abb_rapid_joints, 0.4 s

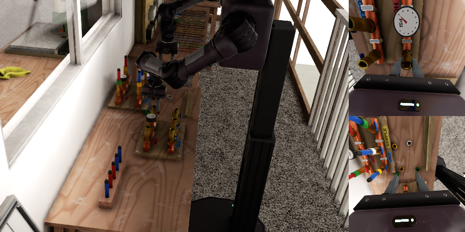R joints 78 73 -96 115 -76 -11 41, 380 -319 256, 0 0 -100, -100 -1 0, 46. L joints 47 -6 -74 57 -78 -45 46, 406 -92 119, 0 0 -100, 100 -8 0, 27. Torso joints 934. Base. Camera 188 1592 1097, 6 -86 -51, -99 -10 6
T_ROB_R: MoveAbsJ [78.3,72.9,-96.0,115.5,-75.7,-10.6,41.1], vmax, fine, tool0;
T_ROB_R: g_MoveTo 46.2;
T_ROB_L: MoveAbsJ [47.2,-5.7,-73.9,56.5,-77.9,-45.5,45.9], vmax, fine, tool0;
T_ROB_L: g_MoveTo 27.0;
Set_torso [934.1];
Set_base [0.0,0.0,0.0];

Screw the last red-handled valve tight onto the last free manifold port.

T_ROB_R: MoveAbsJ [78.3,72.9,-96.0,115.4,-75.7,-10.6,41.1], vmax, fine, tool0;
T_ROB_L: MoveAbsJ [47.9,-5.2,-75.4,57.2,-77.3,-43.9,40.1], vmax, fine, tool0;
T_ROB_L: g_MoveTo 0.5;
Set_base [-0.1,0.0,0.0];
